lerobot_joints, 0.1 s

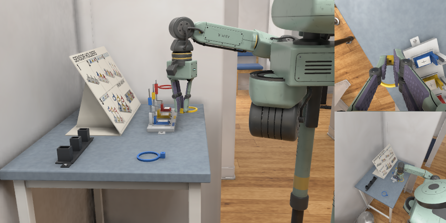R joints 113 107 -63 123 -60 101 -49, 465 -248 97, 0 1 -100, 91 -41 -1, 12. Torso joints 574. Base. Camera 420 823 369, 8 -96 -26, -100 -8 -2
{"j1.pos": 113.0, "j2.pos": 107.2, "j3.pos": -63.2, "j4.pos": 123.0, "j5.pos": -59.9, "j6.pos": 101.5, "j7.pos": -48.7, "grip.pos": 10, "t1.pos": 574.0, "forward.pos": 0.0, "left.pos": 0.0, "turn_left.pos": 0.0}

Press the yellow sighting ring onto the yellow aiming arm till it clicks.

{"j1.pos": 112.6, "j2.pos": 110.6, "j3.pos": -66.1, "j4.pos": 113.6, "j5.pos": -61.0, "j6.pos": 102.1, "j7.pos": -39.8, "grip.pos": 0, "t1.pos": 574.3, "forward.pos": 0.0, "left.pos": 0.0, "turn_left.pos": 0.0}
